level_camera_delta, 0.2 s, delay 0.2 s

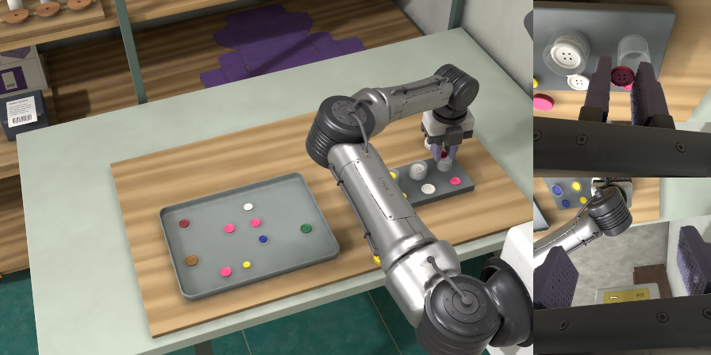R 343 663 1155, 0 100 0, 95 0 32, 94. L 328 1040 1092, 0 100 0, 99 0 17, 22. Base. Camera 1949, -4 71 70, 100 5 0

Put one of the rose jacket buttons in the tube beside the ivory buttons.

R500500500 L509513506500501500478 B500500500
